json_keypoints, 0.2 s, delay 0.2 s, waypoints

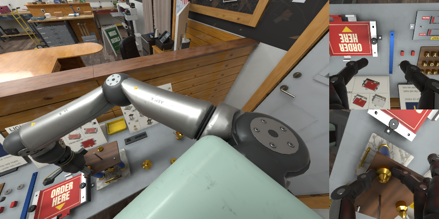R 458 157 194, -1 0 -100, 94 34 0, 21, tips 0 -21 145, 23 79 145, 0 18 147, -23 78 145. L 514 500 262, 0 0 -100, 33 94 0, 55, tips 0 37 144, 23 -102 129, 0 -36 147, -23 -103 129. Base. Camera 117 -46 786, 51 -42 -75, -63 -77 0
{"right": {"points": [458.6, 156.4, 314.4, 438.5, 149.9, 194.5, 477.2, 164.1, 194.3], "thumb": [0.0, -21.2, 144.9], "index": [23.0, 79.3, 144.9], "middle": [0.0, 17.6, 146.6], "ring": [-23.0, 78.3, 144.5]}, "left": {"points": [514.1, 500.0, 381.9, 526.1, 535.3, 261.8, 501.0, 464.2, 262.0], "thumb": [0.0, 37.3, 144.5], "index": [23.0, -102.1, 129.3], "middle": [0.0, -35.8, 146.7], "ring": [-23.0, -103.0, 128.6]}, "base": [0.0, 0.0, 0.000]}

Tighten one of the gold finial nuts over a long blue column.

{"right": {"points": [458.0, 158.6, 315.2, 445.9, 140.5, 195.1, 468.3, 178.5, 195.2], "thumb": [0.0, -23.1, 145.0], "index": [23.0, 79.2, 145.0], "middle": [0.0, 18.6, 146.6], "ring": [-23.0, 78.9, 144.8]}, "left": {"points": [513.8, 499.3, 382.2, 525.8, 534.9, 262.1, 500.6, 463.5, 262.3], "thumb": [0.0, 37.7, 144.5], "index": [23.0, -101.4, 129.8], "middle": [0.0, -36.3, 146.7], "ring": [-23.0, -102.4, 128.9]}, "base": [0.3, -0.3, 0.000]}
